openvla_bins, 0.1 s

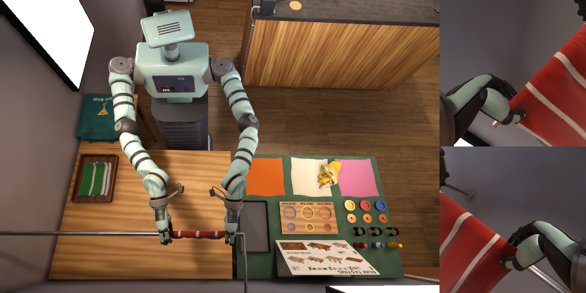R -178 317 851, 17 79 59, 1 59 -81, 31, tips 12 18 104, 18 61 105, 4 62 106. L 31 323 860, -4 76 65, -1 -65 76, 31, tips 13 -17 104, 18 -61 105, 3 -61 105. Base. Camera 1495, 4 -37 -93

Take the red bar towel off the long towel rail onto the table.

128 128 128 128 128 128 70 128 130 128 128 126 128 128 126 128 128 128 128 128 128 128 76 128 127 128 128 129 128 128 129 128 128 128 128
